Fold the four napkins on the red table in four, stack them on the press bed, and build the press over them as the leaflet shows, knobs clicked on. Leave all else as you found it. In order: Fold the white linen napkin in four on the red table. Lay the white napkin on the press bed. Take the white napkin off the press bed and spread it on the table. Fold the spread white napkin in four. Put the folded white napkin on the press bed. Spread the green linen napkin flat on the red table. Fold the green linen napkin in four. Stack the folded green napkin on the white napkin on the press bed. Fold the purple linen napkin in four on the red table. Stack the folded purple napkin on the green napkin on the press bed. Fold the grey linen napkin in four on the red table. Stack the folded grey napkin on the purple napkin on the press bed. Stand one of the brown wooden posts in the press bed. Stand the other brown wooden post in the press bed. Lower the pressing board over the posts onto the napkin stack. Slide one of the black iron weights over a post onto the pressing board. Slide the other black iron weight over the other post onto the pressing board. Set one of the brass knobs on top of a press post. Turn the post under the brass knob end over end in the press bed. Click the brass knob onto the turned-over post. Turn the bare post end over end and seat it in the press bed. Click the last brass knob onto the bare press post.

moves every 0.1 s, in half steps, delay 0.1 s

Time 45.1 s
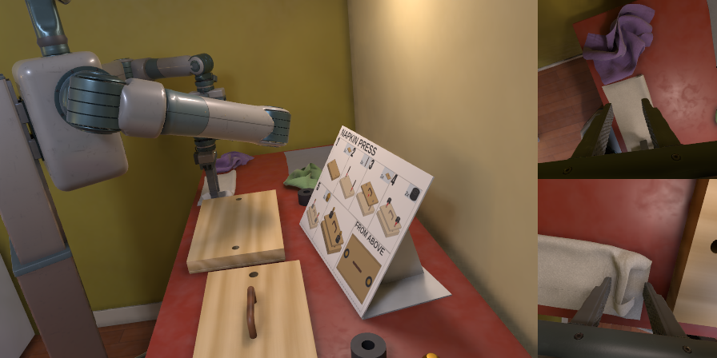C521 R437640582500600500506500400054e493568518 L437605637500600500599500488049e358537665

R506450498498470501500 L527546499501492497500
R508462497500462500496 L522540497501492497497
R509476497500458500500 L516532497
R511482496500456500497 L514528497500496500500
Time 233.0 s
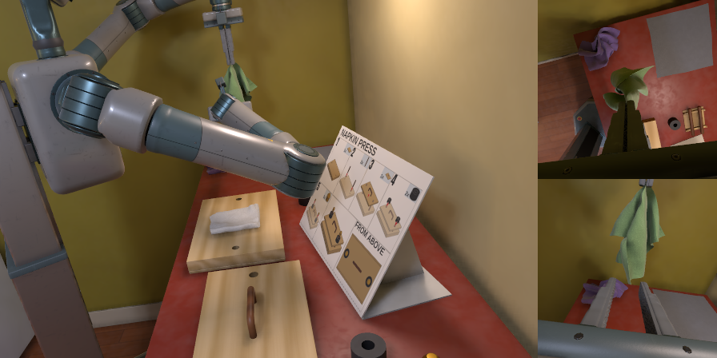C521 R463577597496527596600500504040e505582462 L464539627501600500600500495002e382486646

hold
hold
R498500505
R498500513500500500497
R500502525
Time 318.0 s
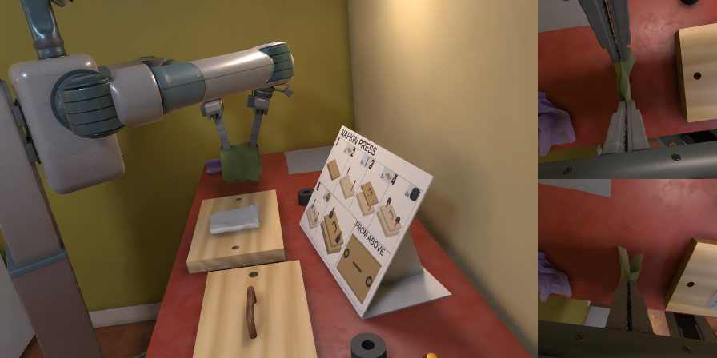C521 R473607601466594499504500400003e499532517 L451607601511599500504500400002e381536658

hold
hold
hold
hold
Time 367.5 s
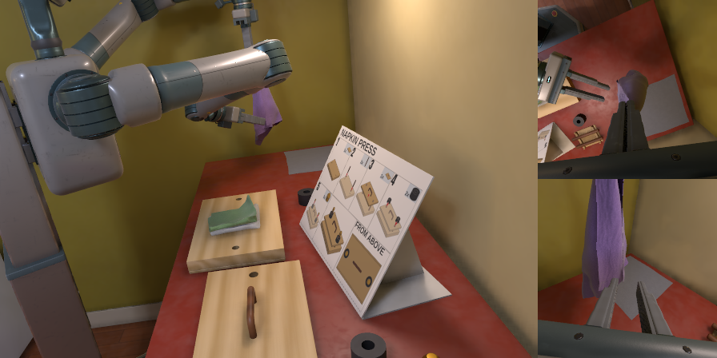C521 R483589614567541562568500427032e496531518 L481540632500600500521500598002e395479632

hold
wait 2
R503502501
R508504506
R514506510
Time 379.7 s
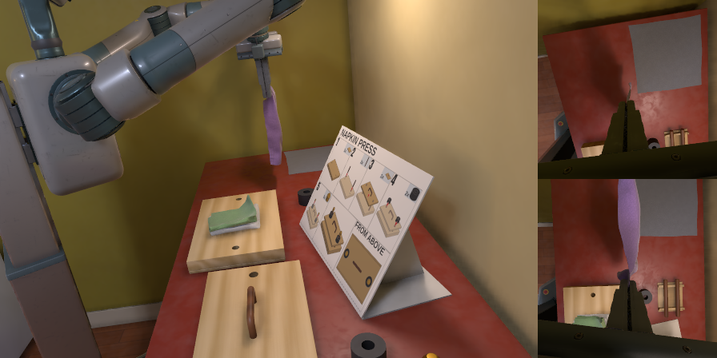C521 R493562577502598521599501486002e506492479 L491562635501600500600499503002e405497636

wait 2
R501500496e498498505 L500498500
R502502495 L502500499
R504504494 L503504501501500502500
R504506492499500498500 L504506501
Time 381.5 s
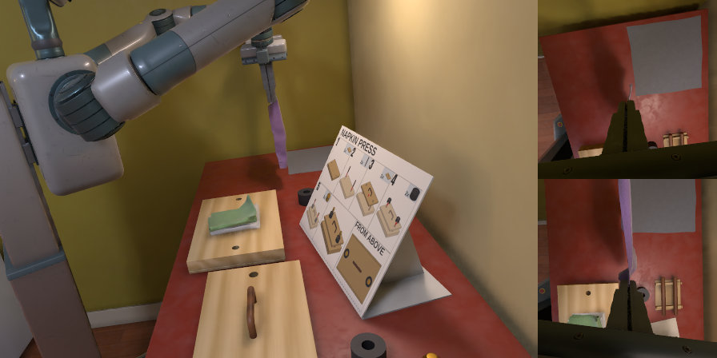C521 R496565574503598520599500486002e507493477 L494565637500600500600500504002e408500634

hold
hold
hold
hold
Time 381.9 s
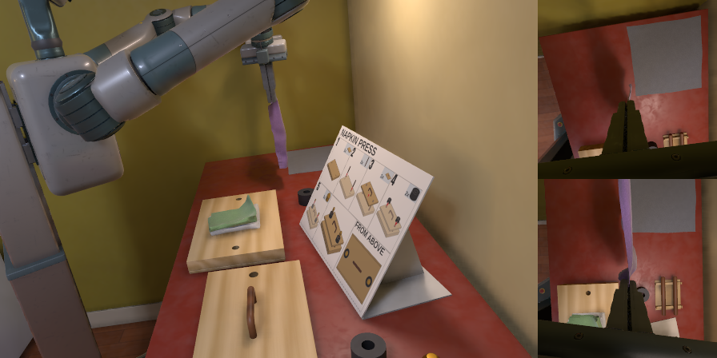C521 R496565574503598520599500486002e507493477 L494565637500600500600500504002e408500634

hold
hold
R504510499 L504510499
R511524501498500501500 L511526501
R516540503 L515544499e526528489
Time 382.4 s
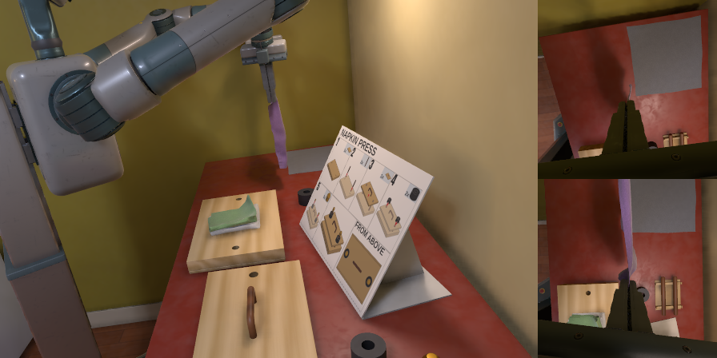C521 R497566574503598520599500486002e507494477 L494566637500600500600500504002e409501634

R516552503496500501500 L515556501e525534492
R509558501496500499500 L508562499499500498500e519534500
R498558501497502497500 L499562498
R483558500498502494500 L480560498499500496500
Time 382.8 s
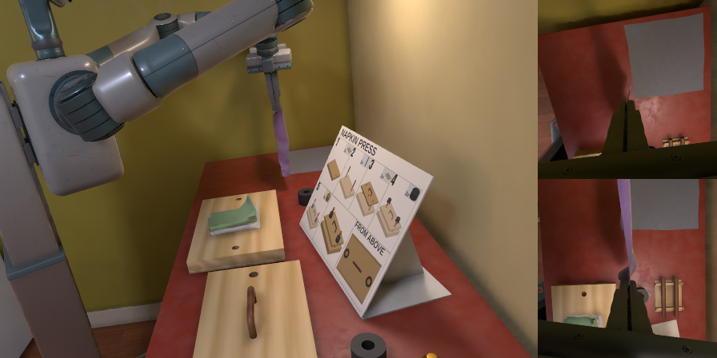C521 R499575575503598518599500486002e508499480 L497576637500600500600500504002e411506634

R468558498500502494500 L467558497
R456554496500502494500 L454554497501502496500
R450548496502502493500 L450548496501502496500
R446542495501504491500e491498529 L446540497500500494500
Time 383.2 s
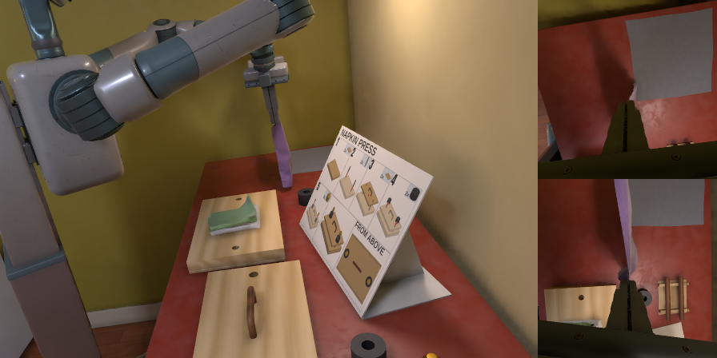C521 R494585575506598517599496484002e508501482 L492585637502600500600498503002e404509640

R442534497501504491500e488494534 L442534497e448508535
R439530496501504489500 L437528496498500494500
R435528497501502489500 L435526495
R437528494501502489500 L435528495501500496500
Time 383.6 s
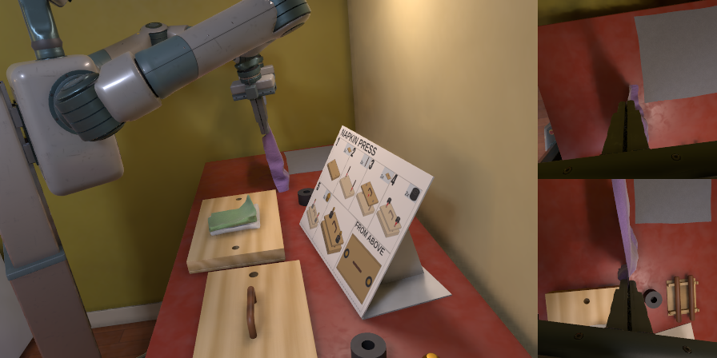C521 R485591575512598518598491482002e506500488 L483591637505600500600495503002e394509647

R437530496501502491500 L439530496501500496500
R441532495499504492500 L441532495501500496500
R443536494499504492500 L443534494499500496500
R443538494501502491500 L442538497499500496500
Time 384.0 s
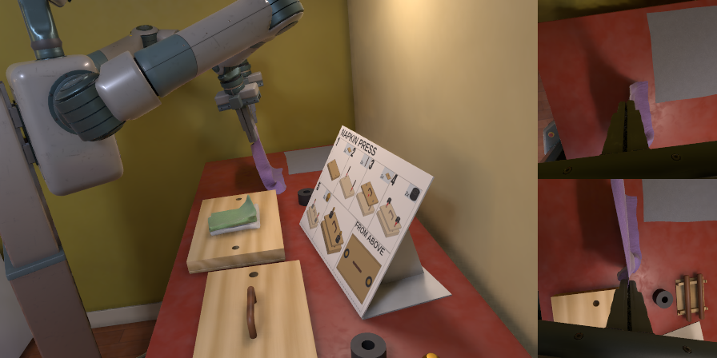C521 R475596575518597518597486480002e503500496 L473597637508600501600492503002e384511652

R446540495501502491500 L444540496498500494500e453518523
R446540495501502491500 L446540495
R447542495501502491500 L447540495501500496500
R447544495501504491500 L447542495501500496500
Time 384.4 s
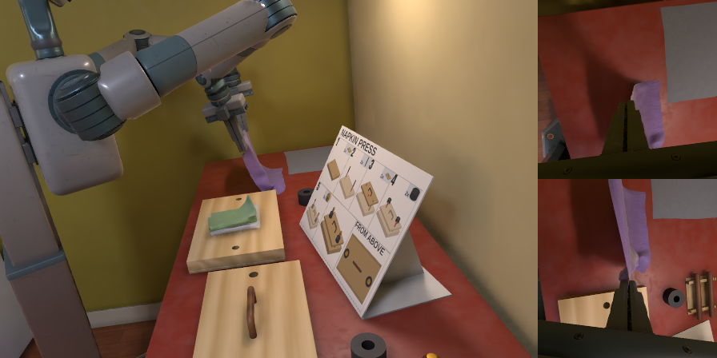C521 R466603574523596518596481479002e499502505 L464604636511599500599489503002e376514656

R449544494501502491500 L447544495501500496500
R450546496501502491500 L450544496501502496500
R452546495501502489500 L452546495501500496500
R452548495501502491500e466534560 L454548495501500496500
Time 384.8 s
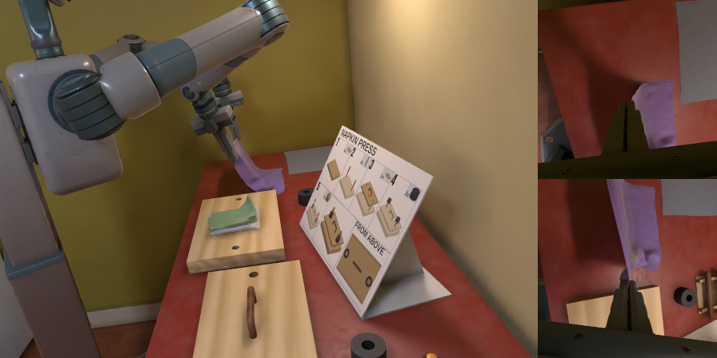C521 R458611574528594518594476477002e495507515 L455611636513599500599487503002e368518659

R454548495501502491500e462534562 L454548495501500496500e463524509
R456550494501502491500 L454550497500500494500e465528510
R456550496501502491500 L456550496e465526510
R456550496501500491500 L456550496501500496500
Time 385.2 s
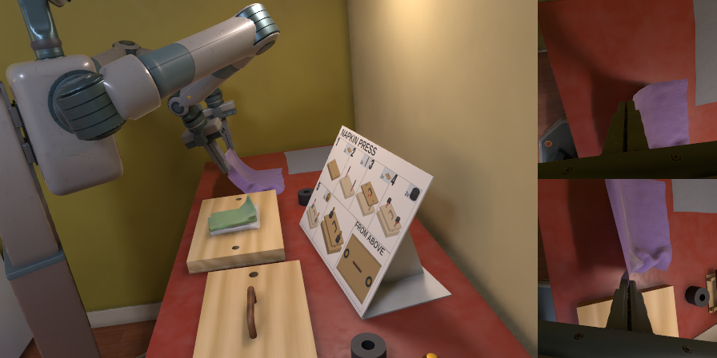C521 R450619574533593518593471476002e488513525 L448620636516599500599484503002e361522661

R456552496501500491500 L456550496501500496500
R456550494501500491500 L454550495501500496500
R454550495501502491500e461574545 L454550495500500494500
R454548495501502491500e468590536 L454550495e460532505
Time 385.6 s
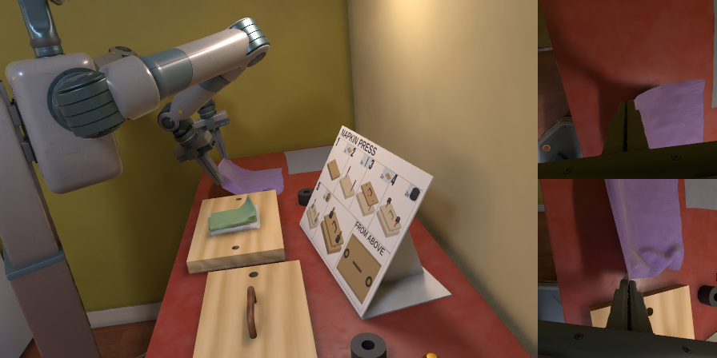C521 R443628573538591518591467476002e481521534 L441629635518598500598482503002e355527662

R454550497501502491500e474606528 L454548497501500496500e463528504
R458544495501502491500e476606521 L458544495501500496500e467522503
R461542497503502490500e478600516 L461540497501500496500
R467534497e480588509 L467534497
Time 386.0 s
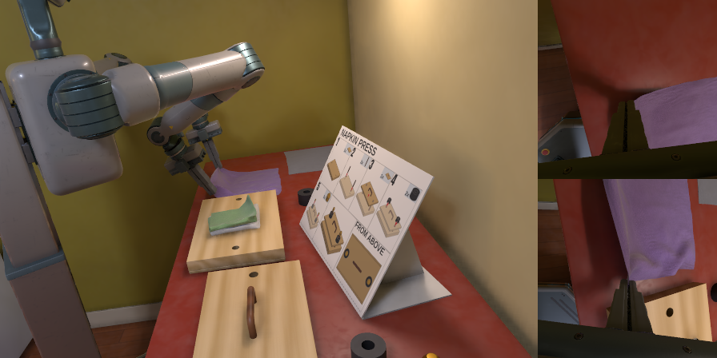C521 R436636573542589518589462474002e477538538 L434637635521598500598479504002e348532662

R475524496e484568503 L475524496
R484514497501500497500e490542501 L486514496
hold
hold
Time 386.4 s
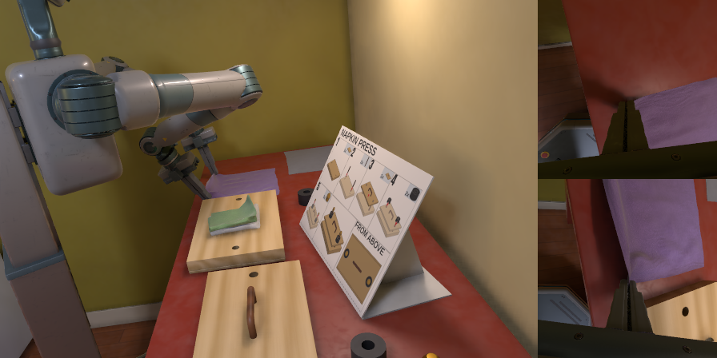C521 R432640573545587518588460474002e475547539 L430641635522597500597478503002e346533662

hold
hold
L497500499501500502500
L497502499500500506500
R499498498 L497504497500500513500
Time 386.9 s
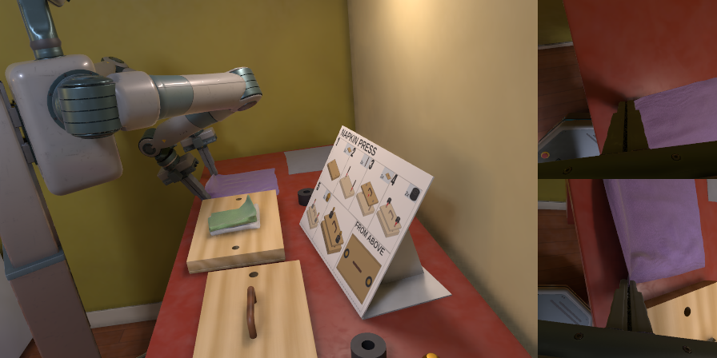C521 R432641573545587519588460474002e475547539 L429641635522598500598478503002e347533662

L499506496500500519500e539506497
L499506496500500519500
R497498499498500501500 L497506497500500519500e539512497
L497502497501500515500
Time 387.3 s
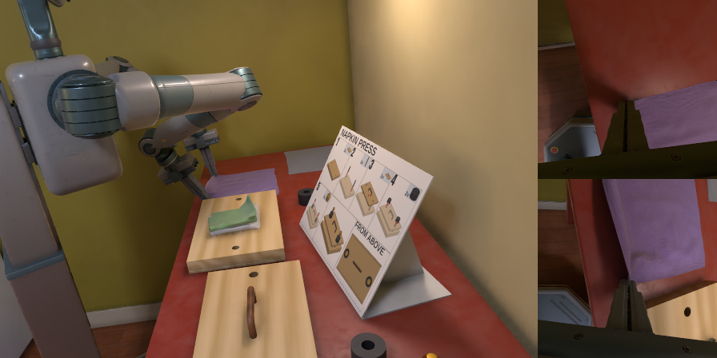C521 R432641573545587518588460474002e475547539 L429643635512599500599488504002e353534662

L499500496500500513500
hold
R499500496 L499498496
hold
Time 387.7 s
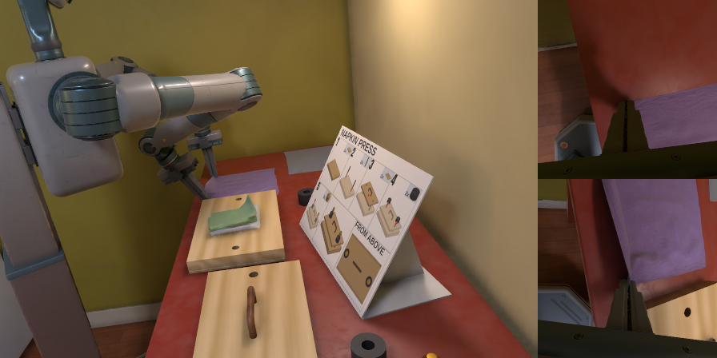C521 R431641573544588518588461474002e475547539 L429643635506600500600494504002e356534662

hold
hold
R497498497501500502510 L495498498501502502510
R495496498501500504515 L493498498500502506522
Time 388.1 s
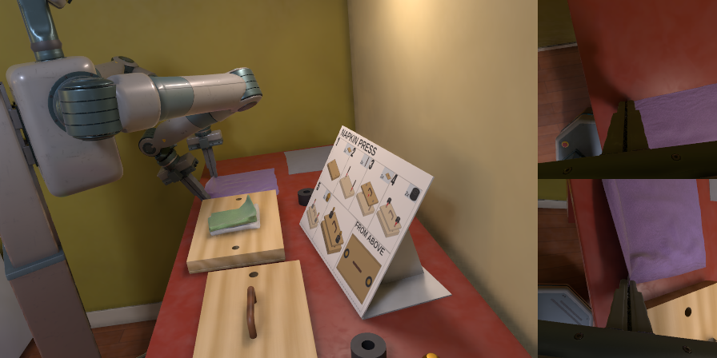C521 R431641573544588518588461474004e475548539 L429643635506600500600494504002e356534662

R490496497500500506500 L489498498501502508500
R487496498501500508500 L488498496499500509506
R484498497499500511500 L486498496500500506500
R482498498498500511500 L487498498499500504506
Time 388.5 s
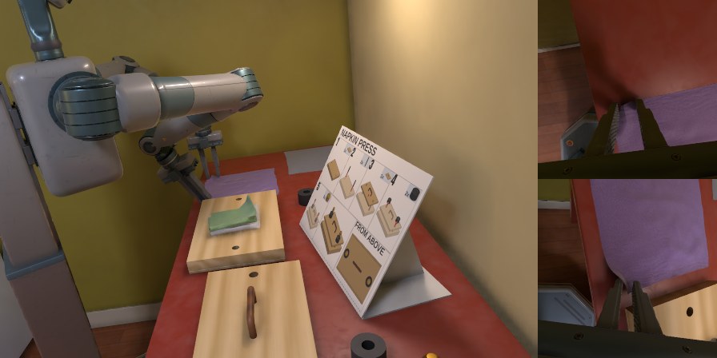C521 R430640573541589518590464474017e476548538 L427643635501600500600499503030e357534662

R482500498498500511500 L487498498
R482500498498500511500 L489498498501500502506
R482500498498500511500 L489498498
R482500498498500511500 L490498497500500500506
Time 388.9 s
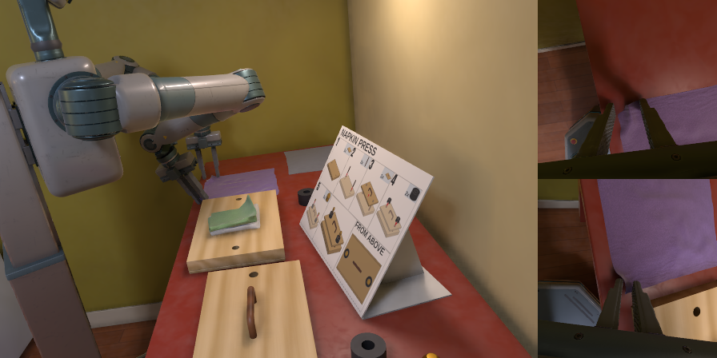C521 R427641573535592516592469474017e478549536 L425643635500600500600500503042e356534662

R482500498498500511500 L490498497
R484502495498500511500 L492498496
R486500496 L494498496
R490500497498500507500 L495498498
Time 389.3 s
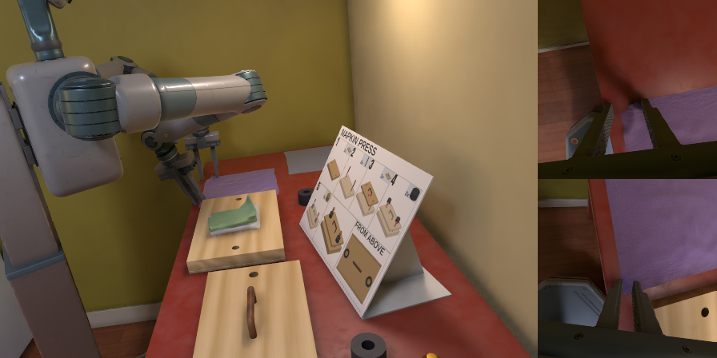C521 R424641573529594515593475475017e479549535 L424643635500600500600500503048e355534662

hold
L497498499502500499503
hold
hold
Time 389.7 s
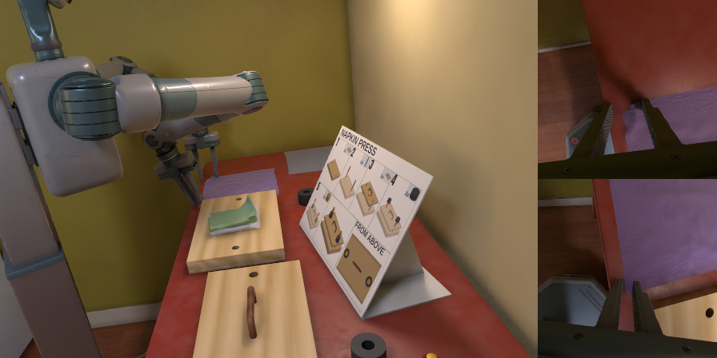C521 R423641573527595514594477475017e480550535 L424643635500600500600500503051e355534662

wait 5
L501496497
hold
hold
R499492498499498503503 L501490496
R499484498498496505506 L501482496
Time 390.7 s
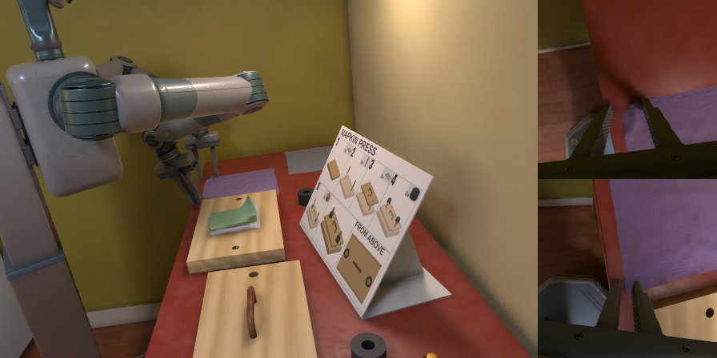C521 R423641573527595514594477475017e480550535 L424643635500600500600500503051e355534662

R501474497494496508500 L502472495
R502466499493496511509 L503464497
R502462499494494513500 L503458497500498500500
R503460501494494515503 L502456495
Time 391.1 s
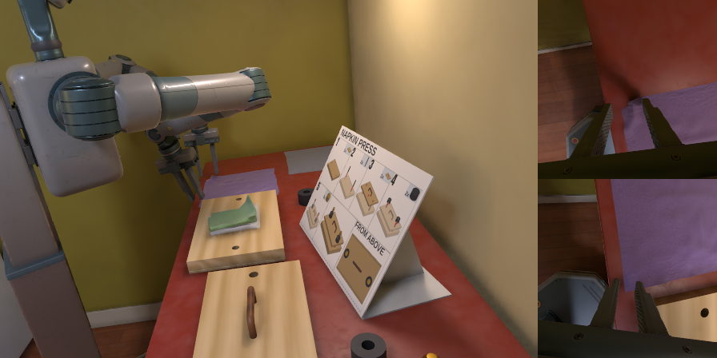C521 R424636573521597511596482478026e483546532 L424638634500600500600500503051e354532662

R502462499494494513500 L502458495
R502464499494496513500 L502462495
R501472497495496510500 L503468497
R501478497496496508500 L501476497
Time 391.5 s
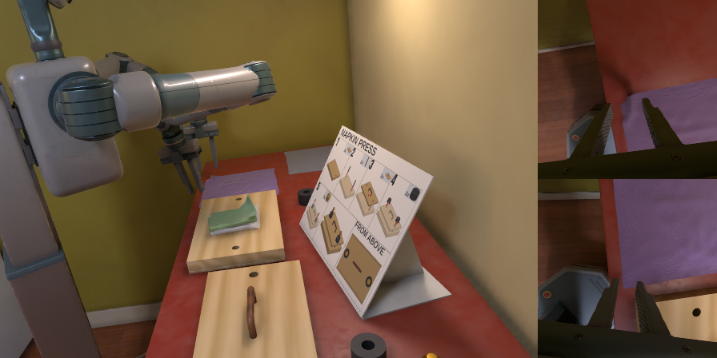C521 R424631573514599509598488482029e487543529 L425632634500600500600500504051e352529662

hold
hold
hold
hold
R513498500499500503503 L509496497500500500497
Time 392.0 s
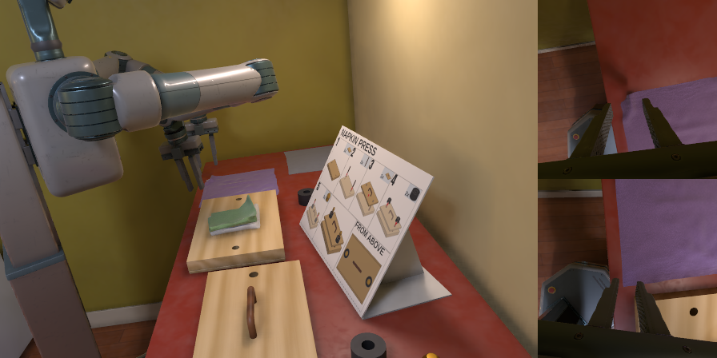C521 R424629574512599508598490483029e488542528 L425630634500600500600500504051e352529662

R526498502497498503504 L520496495
R541498503496494506500 L535498496
R552500503494492508500 L544498498500500500497
R559500505494492508500 L548498498e552496493
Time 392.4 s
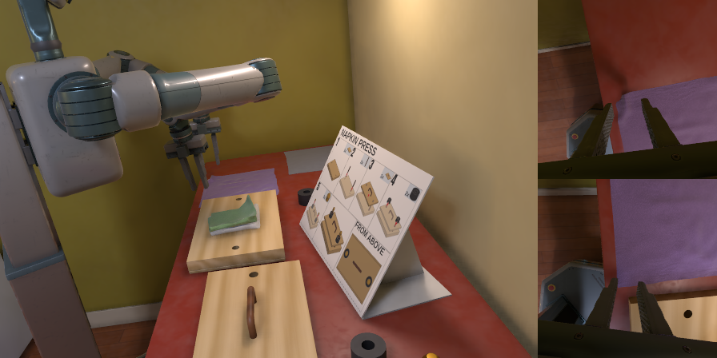C521 R430629574509599506599492486033e491541524 L430630634500600500600500504045e357529662

R559500505494492508504 L550498498
R559498505494490508500 L550498498500500500500
R556500504493490509500 L550498498500500500497
R556500504494490508500 L552498497
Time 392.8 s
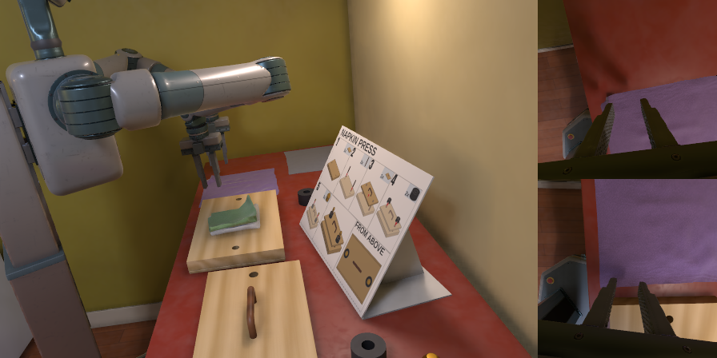C521 R440630576504600502600497491037e496541518 L438630634500600500600500504042e365528660

R556502502494492508500 L552500497
R558510501498492505500 L556506496
R560518503499492503503 L558514497
R556530502500492500500 L556524496
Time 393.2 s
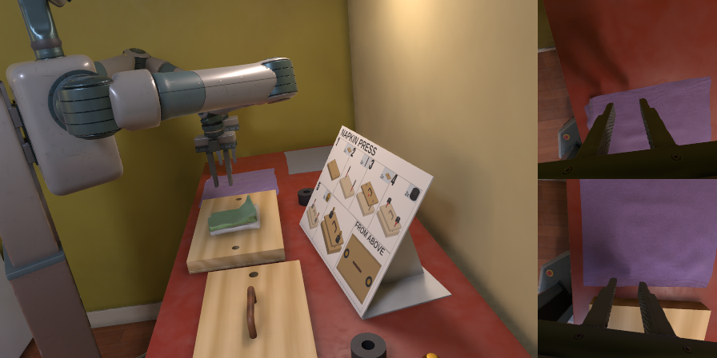C521 R449631576500600500600500496038e500541512 L447631634500600500600500504042e373529658

R549538502500494500500 L547534496500500500497
R532542500 L533538497e542524488
R519542500 L518540498e532520489
R508538497502498499500e497524499 L508536497e521520493
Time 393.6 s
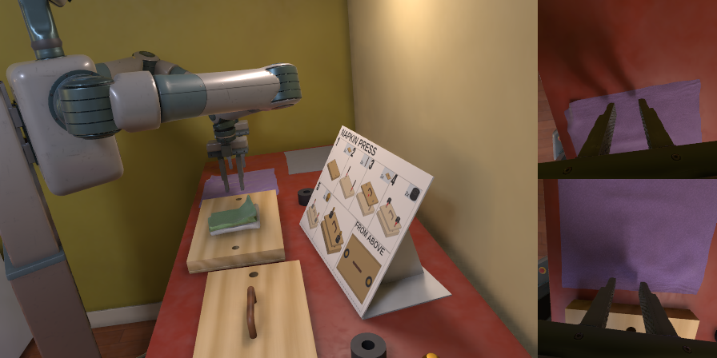C521 R456638577499600499600501499040e501545510 L454638634499600499600501504039e380533656

R503532497e496520501 L501530497
Re496514501 L499518498
R499508498
hold
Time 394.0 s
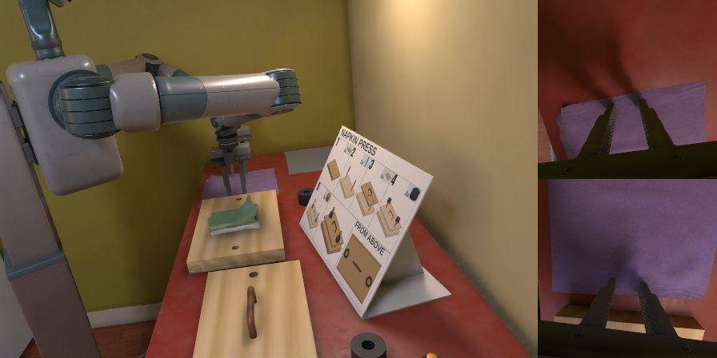C521 R456642577500600500600500500040e501548510 L454642634499600499600501504039e382535656

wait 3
R499500498 L499500498
R499502498 L499502498
R499506496
R499506496 L499502498
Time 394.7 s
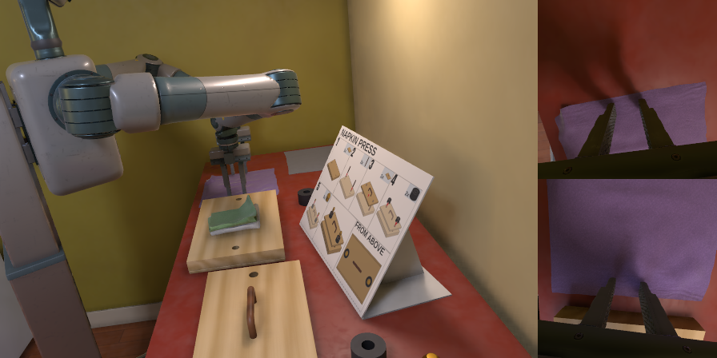C521 R456643577500600500600500500040e501548510 L454643634500600499600500504039e382535656

R499506496
R499506498 L499502496
R499506498 L499504496
R499506498500500500495 L499506496500500500496
